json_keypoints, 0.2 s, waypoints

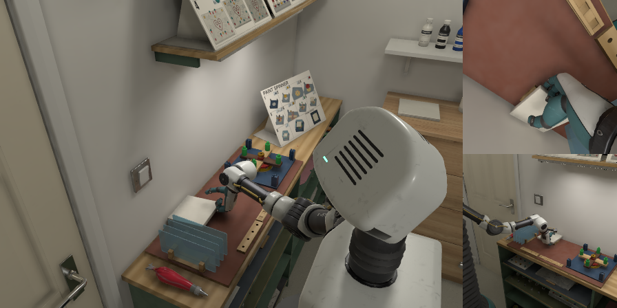R 568 -556 61, 90 7 -42, -42 -3 -91, 42, tips 15 8 124, 15 87 125, 6 44 74, -10 40 65, -21 39 59. Base. Camera 9 384 970, 38 -75 -54, -90 -45 -1
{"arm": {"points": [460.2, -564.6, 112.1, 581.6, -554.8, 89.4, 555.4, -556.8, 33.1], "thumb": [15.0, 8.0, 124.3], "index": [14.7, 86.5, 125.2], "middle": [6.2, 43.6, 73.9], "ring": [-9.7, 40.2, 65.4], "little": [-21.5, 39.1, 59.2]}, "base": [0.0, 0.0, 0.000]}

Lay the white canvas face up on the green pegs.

{"arm": {"points": [456.2, -564.9, 110.8, 573.4, -555.3, 80.3, 558.0, -556.4, 45.1], "thumb": [15.6, 24.7, 123.8], "index": [15.8, 69.3, 124.7], "middle": [6.2, 43.6, 71.6], "ring": [-9.7, 40.2, 62.6], "little": [-20.5, 39.1, 56.3]}, "base": [0.0, -0.1, 0.000]}
